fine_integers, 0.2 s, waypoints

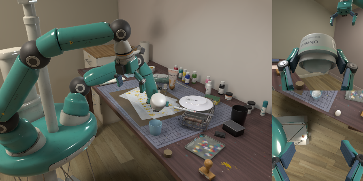R 458 121 1111, 0 25 -97, 100 0 0, 95. L 460 336 957, 46 -73 50, -88 -46 12, 74. Camera 910 -496 1443, -52 75 -41, 82 57 -1
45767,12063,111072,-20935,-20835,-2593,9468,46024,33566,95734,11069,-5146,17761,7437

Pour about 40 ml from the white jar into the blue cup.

45776,12063,111069,-20936,-20835,-2592,9467,45796,33438,95804,10892,-5782,18045,6472
